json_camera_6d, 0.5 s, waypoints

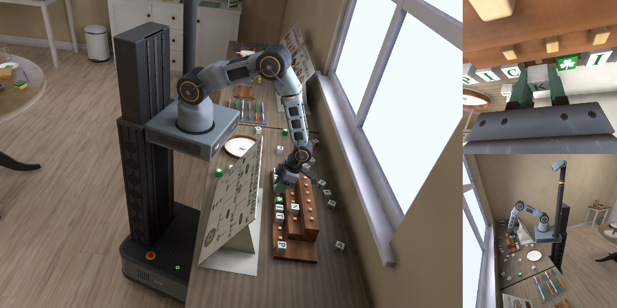R 191 127 1342, -36 74 57, -7 59 -80, 27. Base. Camera 959, 10 -80 -60
{"arm": {"position": [0.191, 0.127, 1.342], "rotation": [0.932, 0.324, 0.163, -0.067, 0.594, -0.802], "gripper": 0.027}, "base": [0.000, 0.000, 0.000]}

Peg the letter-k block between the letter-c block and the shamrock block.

{"arm": {"position": [0.188, 0.148, 1.358], "rotation": [0.932, 0.324, 0.164, -0.066, 0.594, -0.802], "gripper": 0.019}, "base": [0.000, 0.000, 0.000]}
